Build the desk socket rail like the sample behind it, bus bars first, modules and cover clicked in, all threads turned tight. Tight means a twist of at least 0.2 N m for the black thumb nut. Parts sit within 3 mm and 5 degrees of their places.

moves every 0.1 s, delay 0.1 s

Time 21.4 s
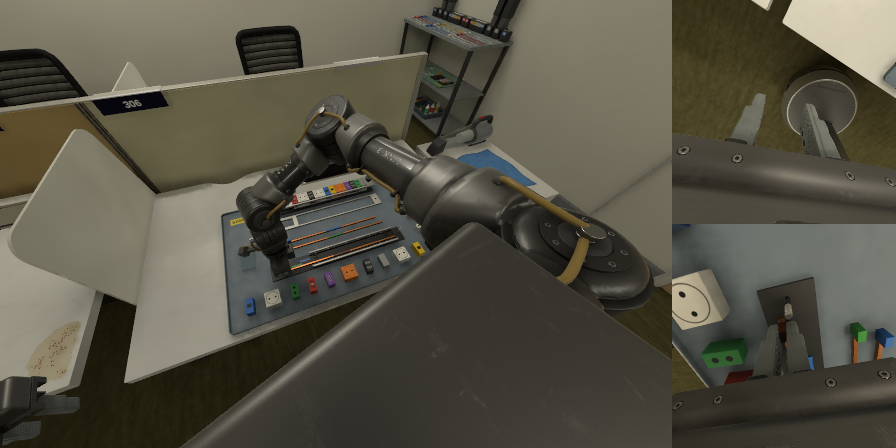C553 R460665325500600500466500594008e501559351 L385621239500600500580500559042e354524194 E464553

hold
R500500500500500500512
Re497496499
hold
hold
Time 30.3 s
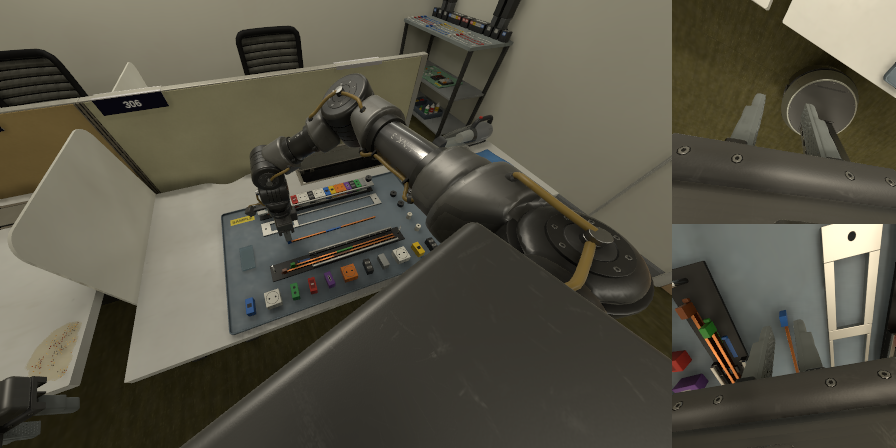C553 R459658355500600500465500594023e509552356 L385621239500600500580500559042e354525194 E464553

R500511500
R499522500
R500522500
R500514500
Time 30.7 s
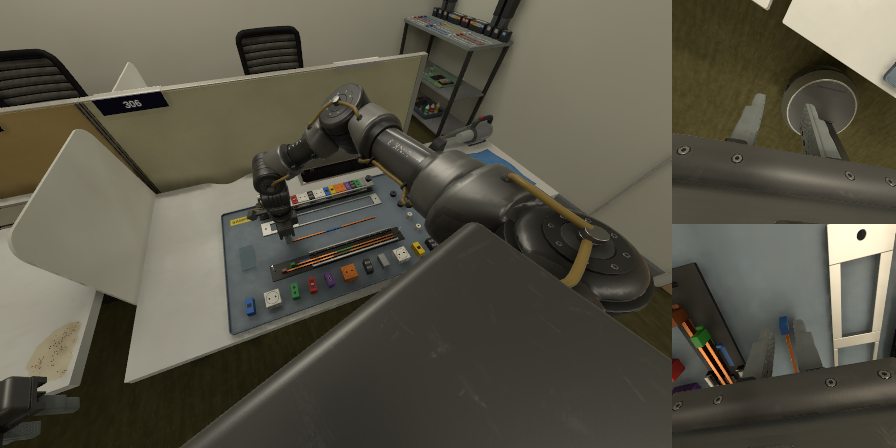C553 R459664354500600500465500594023e508556355 L385621239500600500580500559042e354525194 E464553

R500507500
hold
hold
R500500500500500500477
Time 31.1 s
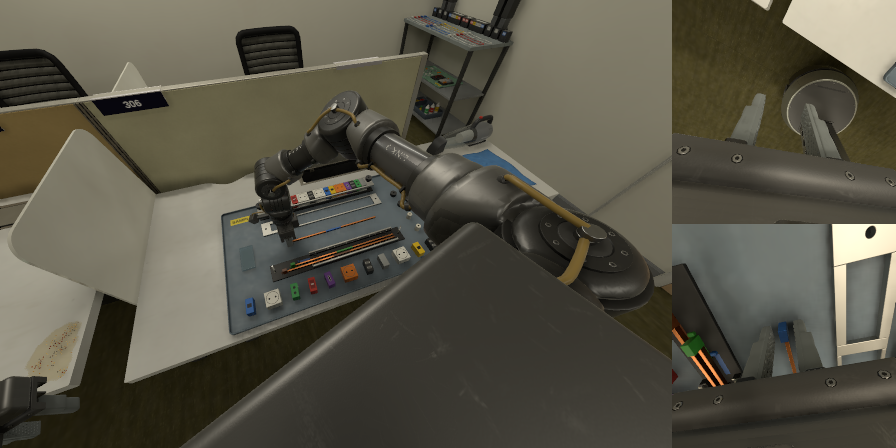C553 R459667355500600500465500594023e508559354 L385621239500600500580500559042e354524194 E464553

hold
hold
hold
R500499500
R500493500
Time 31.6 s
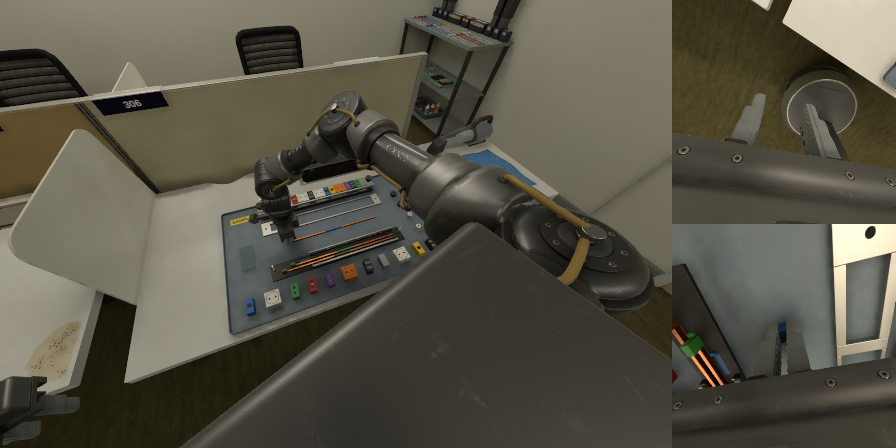C553 R459667355500600500465500594008e508559354 L385621239500600500580500559042e354525194 E464553

R500486500e499485501
R501479500e500480502
R500476500e503481502
R501480500e502487503
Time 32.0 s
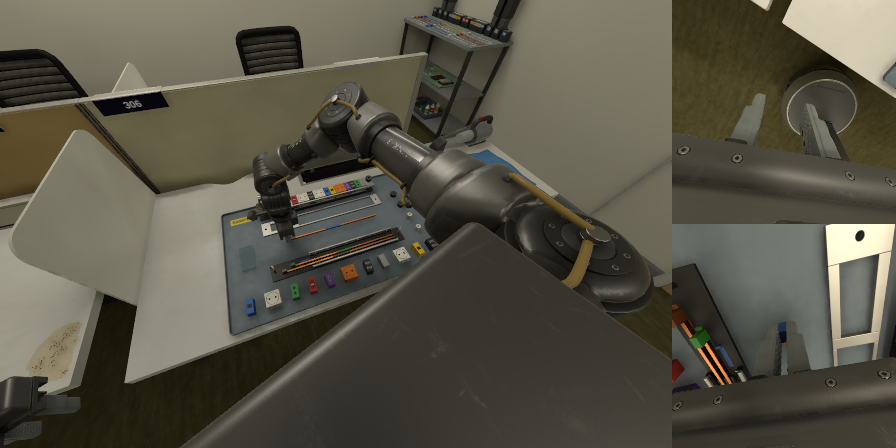C553 R459663354499600500465500594008e508554355 L385621239500600500580500559042e354525194 E464553

R500486500
R500493500
R500498500500500499500
hold
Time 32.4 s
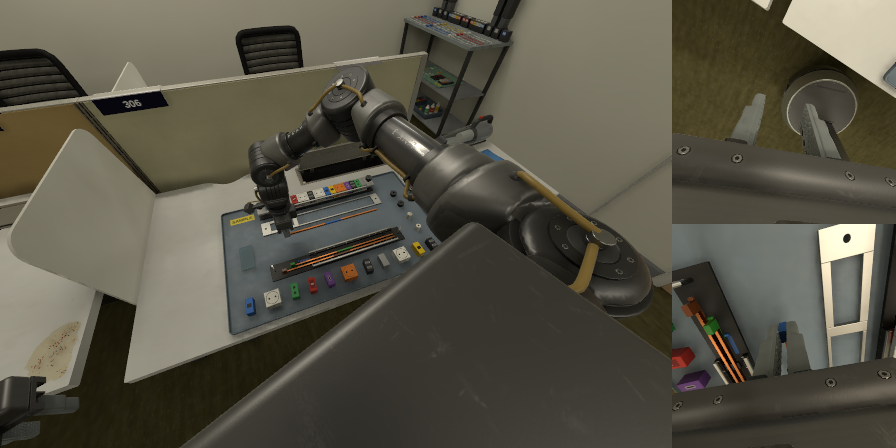C553 R459655355499600500465500594008e509549356 L385621239500600500580500559042e354524194 E464553

hold
R507494490
R514489479
R521495469
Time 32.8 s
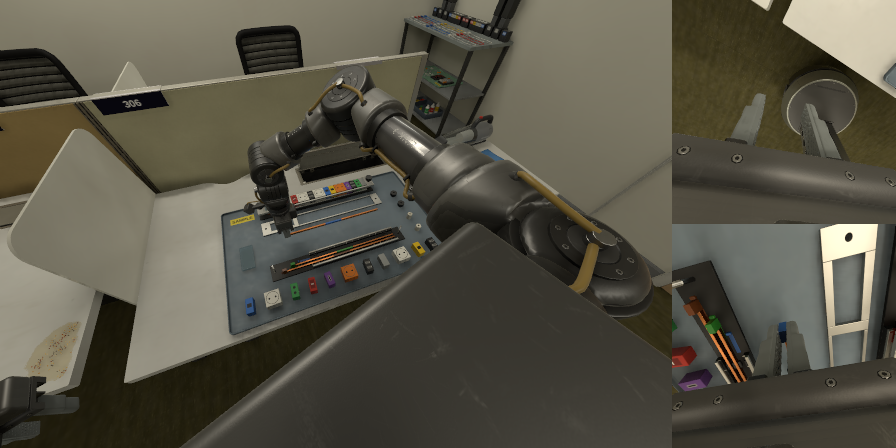C553 R460654353500600500465500594008e510548356 L385621239500600500580500559042e354524194 E464553

R526505462
R523514465500500499500
R516516476
R509510487
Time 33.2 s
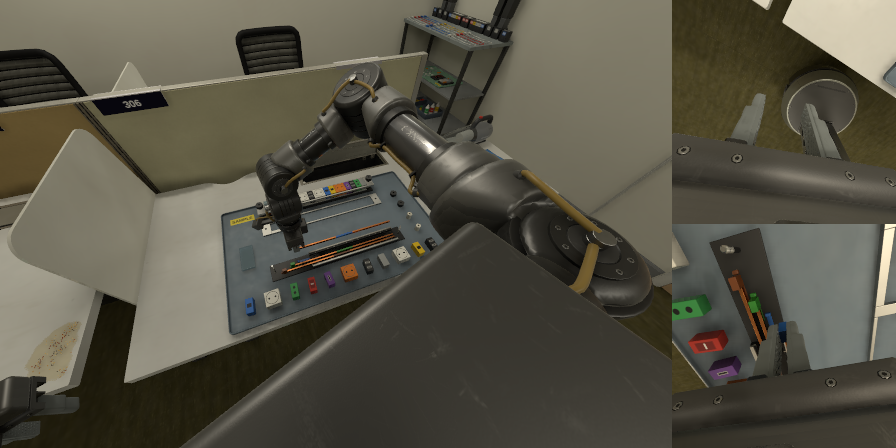C553 R469655339500600500466500594008e515550358 L385621239500600500580500559042e354524194 E464553

hold
hold
R500500500
R500501500
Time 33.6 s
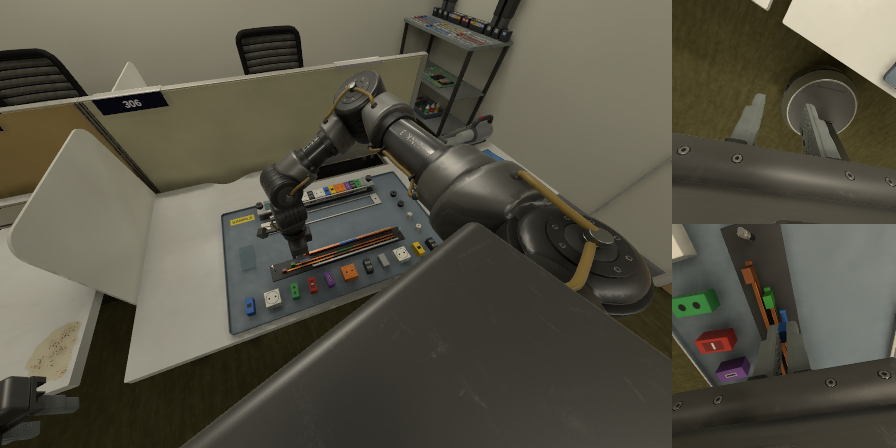C553 R472658335500600500465500594008e515552358 L385621239500600500580500559042e354524194 E464553

R500507500
R500513500
R500514500
R500511500
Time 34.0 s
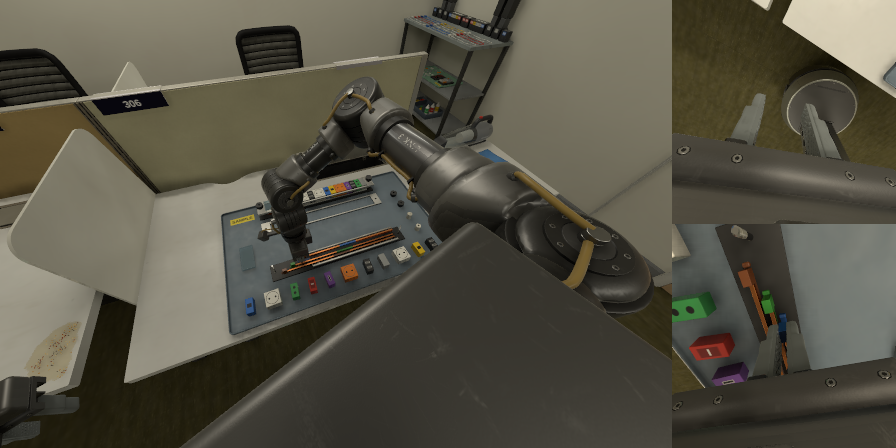C553 R472662335500600500465500594008e515554358 L385621239500600500580500559042e354524194 E464553

R501507500
R501504500
hold
hold
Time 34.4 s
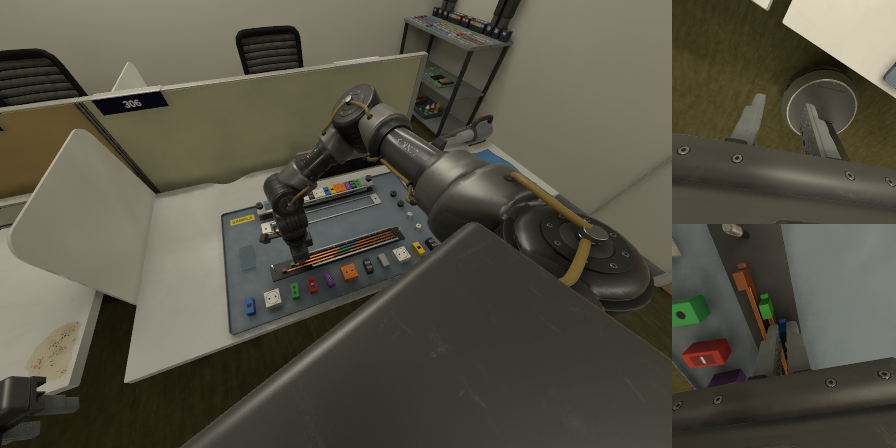C553 R472665335500600500465500594008e514557358 L385621239500600500580500559042e354524194 E464553

R500500500
hold
R500500500500500500512
hold
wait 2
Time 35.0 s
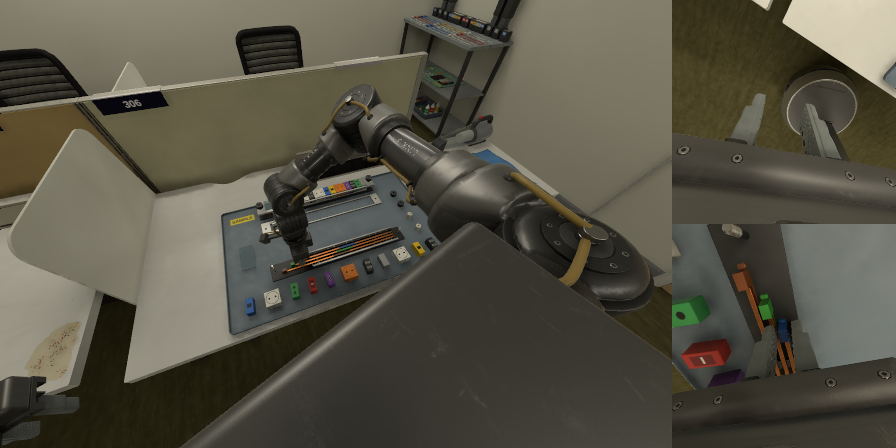C553 R472665335500600500465500594018e514557358 L385621239500600500580500559042e354524194 E464553

R500498500
R500489500
R501478499500500500540
R506473489500501500500
